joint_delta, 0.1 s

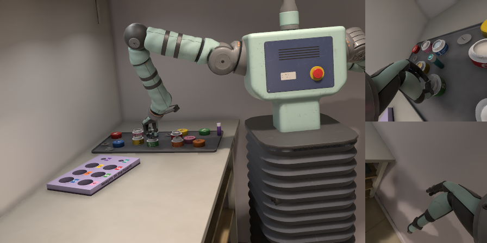R joints 53 52 -49 143 88 -135 132, 379 -136 163, -1 0 -100, 100 0 -1, 81, tips 13 -10 103, 18 89 104, 3 90 105. L joints 12 114 -65 130 20 -51 148, 266 519 37, 0 0 -100, -72 -69 0, 0, tips 14 -30 90, 16 -45 91, 5 -38 53. Torso joints 254. Base. Camera -1452 465 544, 97 -5 -25, -7 -99 -8

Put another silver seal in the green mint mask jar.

Rt500500500m500500500 L500499500500500499500506t500506500i499493500m500500500 B500500500
